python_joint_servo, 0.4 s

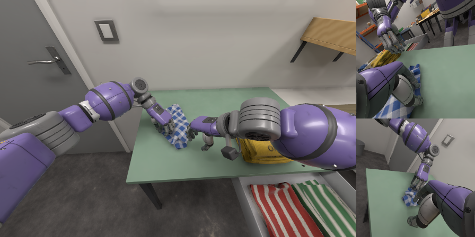R joints 90 54 -67 136 53 -67 37, 423 -68 893, 4 4 -100, 73 68 5, 41, tips 15 19 124, 21 75 125, 4 75 125, -13 76 121. L joints 99 26 -72 64 110 -85 -88, 530 66 817, -3 -6 -100, 50 86 -7, 22, tips 15 -24 125, 21 -61 126, 4 -61 126, -13 -62 121. Torso joints 367. Base. Head 0 45. Camera 186 0 1249, 71 0 -71, 0 -100 0
right.servo_j([1.579, 0.944, -1.173, 2.375, 0.928, -1.174, 0.638])
right.gripper.move(0.041)
right.move_thumb(0.015, 0.019, 0.124)
right.move_index(0.021, 0.075, 0.125)
right.move_middle(0.004, 0.075, 0.125)
right.move_ring(-0.013, 0.076, 0.121)
left.servo_j([1.720, 0.452, -1.263, 1.113, 1.916, -1.481, -1.535])
left.gripper.move(0.022)
left.move_thumb(0.015, -0.024, 0.125)
left.move_index(0.021, -0.061, 0.126)
left.move_middle(0.004, -0.061, 0.126)
left.move_ring(-0.013, -0.062, 0.121)
torso.move(0.367)
base.move(0.000, 0.000, 0.000)
head.move(-0.001, 0.784)

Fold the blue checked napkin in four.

right.servo_j([1.580, 0.944, -1.173, 2.374, 0.930, -1.173, 0.636])
left.servo_j([1.701, 0.442, -1.251, 1.092, 1.941, -1.485, -1.552])
left.gripper.move(0.003)
left.move_thumb(0.015, -0.034, 0.124)
left.move_index(0.021, -0.050, 0.125)
left.move_middle(0.004, -0.051, 0.125)
left.move_ring(-0.013, -0.053, 0.122)
